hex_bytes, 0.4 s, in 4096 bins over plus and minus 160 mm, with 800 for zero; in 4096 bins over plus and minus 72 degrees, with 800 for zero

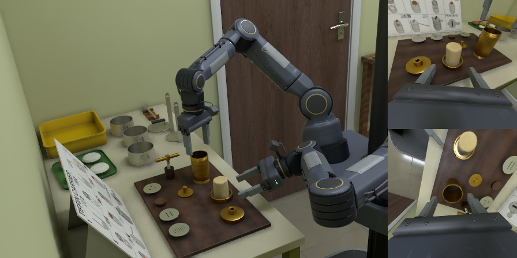R -54 647 1226, 0 100 0, -66 0 -75, 75. L 69 735 1106, -92 40 3, 3 0 100, 82. Base. Camera 786, -4 43 90, 99 10 0

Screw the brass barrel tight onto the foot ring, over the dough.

80880994A8008008005268058029E4800800800412800800800
